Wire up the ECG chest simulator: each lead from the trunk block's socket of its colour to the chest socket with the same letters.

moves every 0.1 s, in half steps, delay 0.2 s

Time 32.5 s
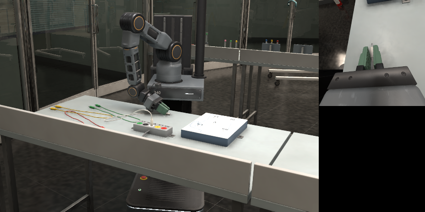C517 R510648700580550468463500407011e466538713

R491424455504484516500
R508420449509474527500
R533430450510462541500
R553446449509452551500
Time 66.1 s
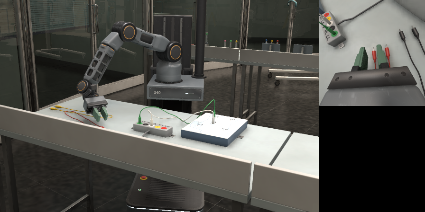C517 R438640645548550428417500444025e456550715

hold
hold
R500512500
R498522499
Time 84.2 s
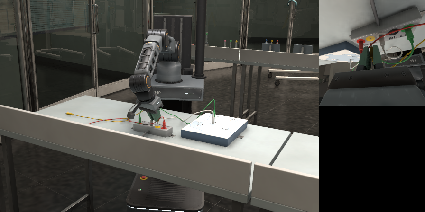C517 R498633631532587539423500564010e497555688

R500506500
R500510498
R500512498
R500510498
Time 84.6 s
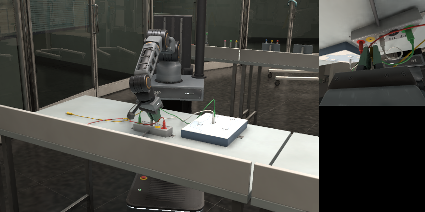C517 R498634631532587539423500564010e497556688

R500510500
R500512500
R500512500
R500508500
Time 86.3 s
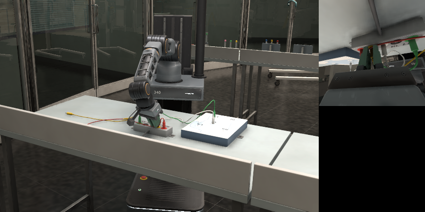C517 R498640631533586539423500564010e497562686

R500504500
R500498500
R500494500
hold
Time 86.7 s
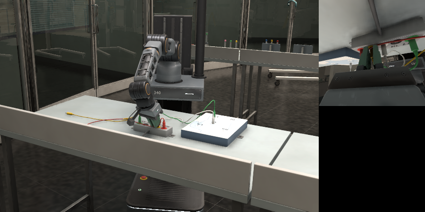C517 R498640631532586539423500564010e497561686

hold
R500500500
hold
hold
hold
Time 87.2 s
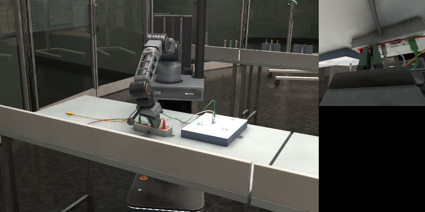C517 R498640631532587538423500564010e497560687

R500500500500500500510
R500500500500500500509
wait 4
R500496498
R496486493498500500500
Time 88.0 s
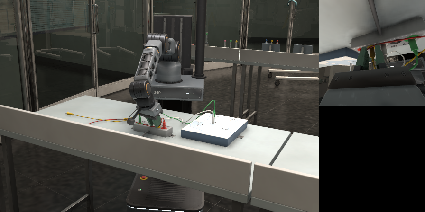C517 R498640630532587538423500564019e497560687

R488474486494502501500
R480454476488506503500
R472442470489516505500
R469446475493532506500
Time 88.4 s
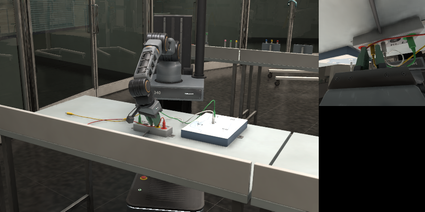C517 R497637629531588537423501564019e497559687

R469458485501550506500
R468476498514566505500
R464490505523578502507
R461498508529584501500
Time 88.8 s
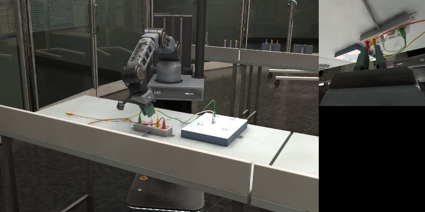C517 R490626624535590525441501580019e493553690

R457500511531586500500
R455500511532586498500
R455498509534586496500
R455498509538584495500
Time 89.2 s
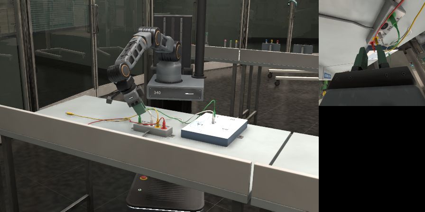C517 R480624625548586516507478597026e484553693

R455500509540582494500
R455500509539582492500
R455498509540582488500
R454498507542580485500
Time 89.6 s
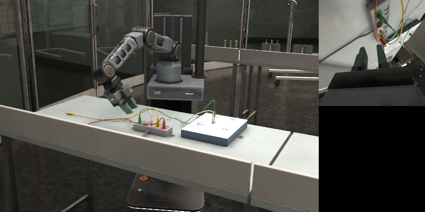C517 R472624627558581506555455571026e478553695

R454500507544578485500
R452498508543576483500
R453498510544576479500
R452498508546576476500
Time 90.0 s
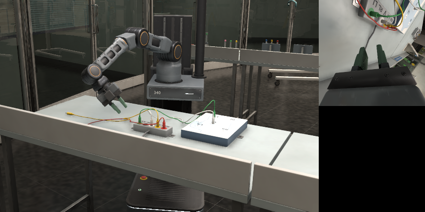C517 R460623629567574491574433502026e470555700

R452498508547576474500
R451498508547574472500
R451498508547572467500
R451498508547570465500
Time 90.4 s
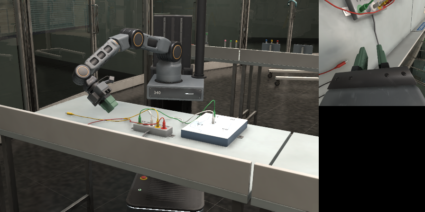C517 R449623631570567476544432441026e463556704

R451498508546568464500
R452498508546566460500
R456506507545564458500
R462518505541556459500
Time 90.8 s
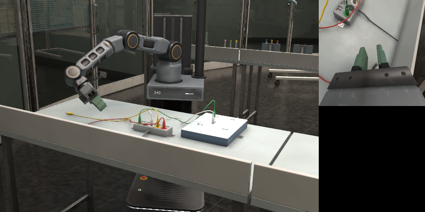C517 R438623633571559460487456411026e457560708

R470536505536544462500
R482558502526530473500
R490572501516518483500
R496570499508508492500
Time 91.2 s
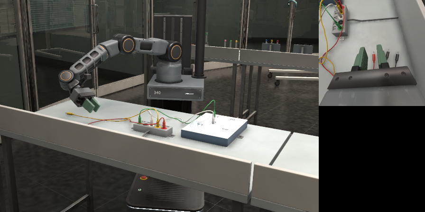C517 R431628634570551450445493417026e453568710

R500556500
R502536500
R500518500
hold
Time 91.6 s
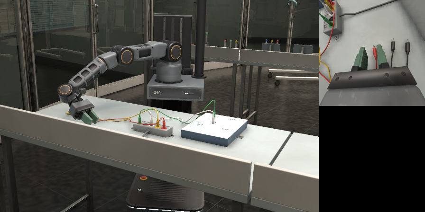C517 R430641634570550449440500420026e453579710

hold
hold
R505504488500508500500
R508510482500514500500
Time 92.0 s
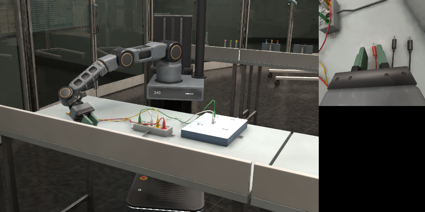C517 R430644634570550449441500420026e453581710

R507516488500510500500
R501518496
R500518498
R500516500
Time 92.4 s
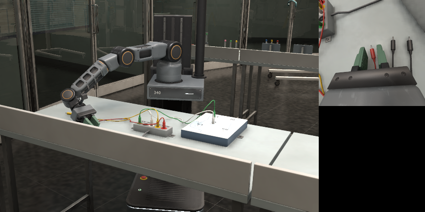C517 R431646632566550444435500424026e453579709

hold
hold
R498504500500500500474
hold
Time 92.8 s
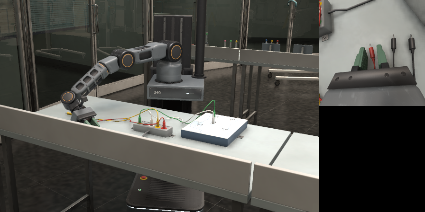C517 R431648632566550444435500424026e453582709

hold
R500504500
hold
hold
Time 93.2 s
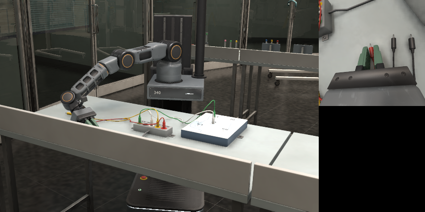C517 R431648632566550444435500424011e453582709

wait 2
R500498500
R500488500
R504466499500496500500
R511442501500490502500
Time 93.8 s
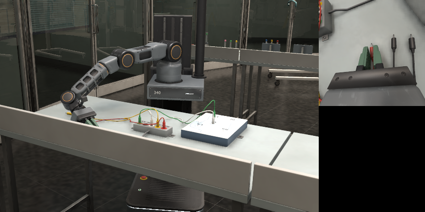C517 R431648632566550444435500424011e453582709

R525420502503476503500
R544406503503462505500
R569406503504446509500
R588408505505434511500
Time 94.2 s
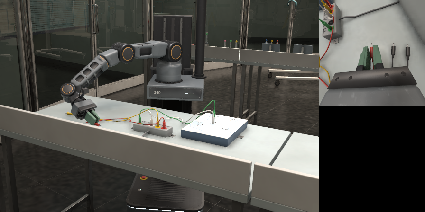C517 R435634632572552453445500416011e456569708

R602422505506432515500
R611438505504432517500
R616456504501432520500
R620474501498432523500
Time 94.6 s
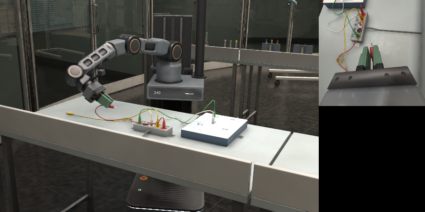C517 R455615633579561492490499401011e467559700

R623488498494434526500
R623498496490438527500
R621502496485442529500
R620502494481446530500
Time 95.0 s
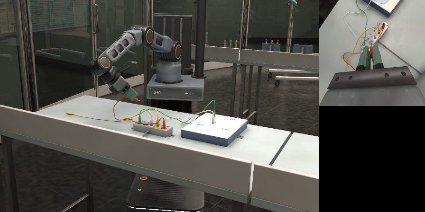C517 R478611633564573523534499406011e481550695

R621502490477448531500
R623502488472452530500
R622502486466456527500
R622502486461458524500
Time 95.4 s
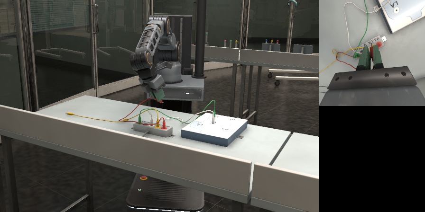C517 R508611631529590532574500433011e506536696

R624502483458462523500
R625500481454466522500
R625500479450468521500
R619500480447472518500
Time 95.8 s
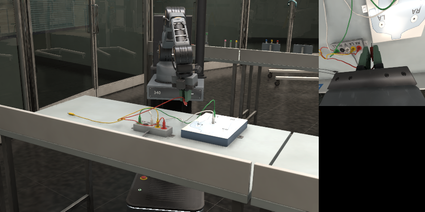C517 R533612628506599512590500456011e520530701

R604510480446476516500
R588522482448482513500
R564546486459488508500
R539566490472492503500
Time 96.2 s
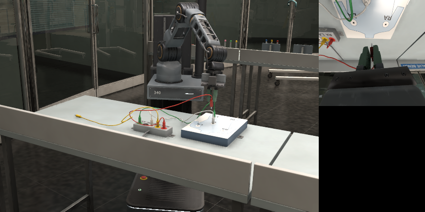C517 R561613624492594468598501478011e536525709

R517574494486496501500
R503568497
R498546499498500500500
R496524501
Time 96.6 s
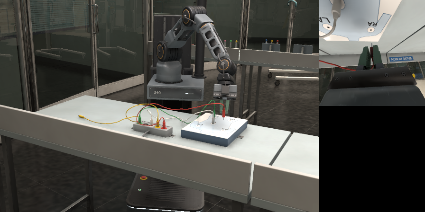C517 R569625622492587451599500484011e541530707

R496510501
hold
hold
hold
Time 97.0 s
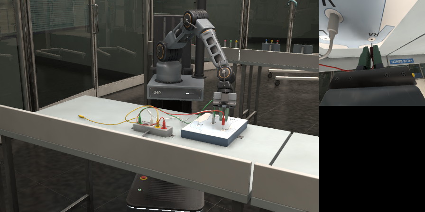C517 R569632622492586450599500484011e542534705

hold
R500500500
R502504500
R501510498
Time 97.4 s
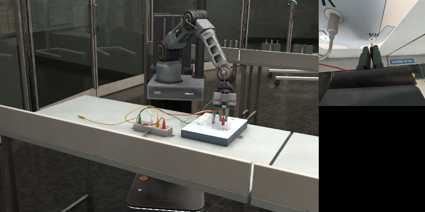C517 R569632622492586451599500484011e542534704

R501512498
R502510500
R500510500
R500512500
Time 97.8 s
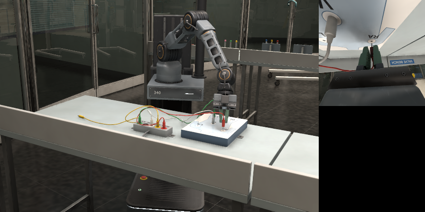C517 R569634622492587451599500484011e543535704

R500510500
hold
hold
R500512500
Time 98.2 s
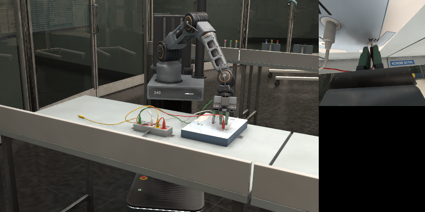C517 R569636622492586450599500484011e543536703

R500520500
R500522500
R500526500
R500528500
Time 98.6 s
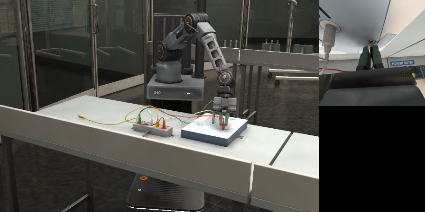C517 R569637622492586450599500484011e543537703

R500524500
R500524500504500499500
hold
hold
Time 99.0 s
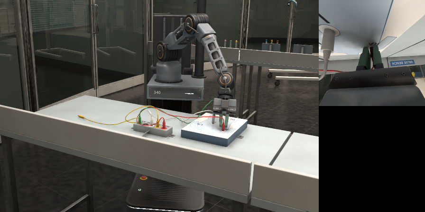C517 R569639622491585449599500484011e544538702

R500514500
R500504500
R500498500
R500494500
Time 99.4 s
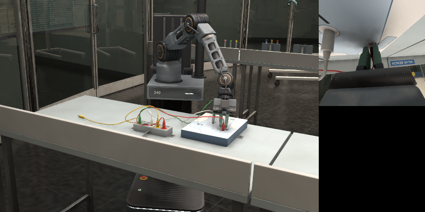C517 R569639622491586449599500483011e544538702

hold
hold
R500500500
hold
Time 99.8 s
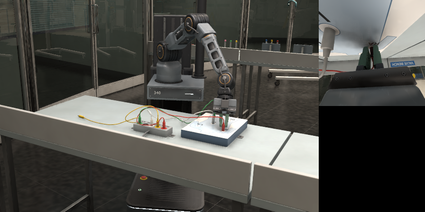C517 R569639622492587451599500484011e543538702

hold
hold
R500500500500500500510
R500500500500500500508
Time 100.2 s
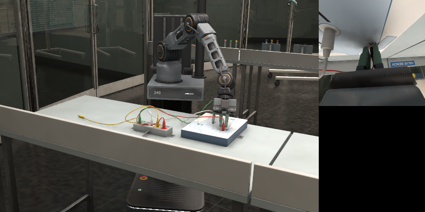C517 R569639622492587451599500484011e543538702

hold
hold
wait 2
R500496502
R500486506
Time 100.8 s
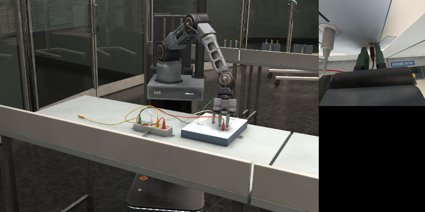C517 R569638622492587451599500484019e543538702

R499470513
R498446523502498500500
R487428532508494498500
R465422540516490498500
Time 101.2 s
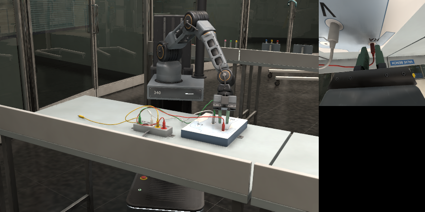C517 R569632625492587451599500484019e542532706

R435432543524484498500
R405454547532480498500
R382476548539476498507
R368492550539474500500
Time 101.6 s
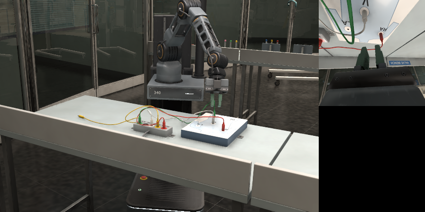C517 R559618633497593462600500493019e535521713

R360500552537474501500
R357502553538476503500
R354502551539476507500
R354500551539476509500
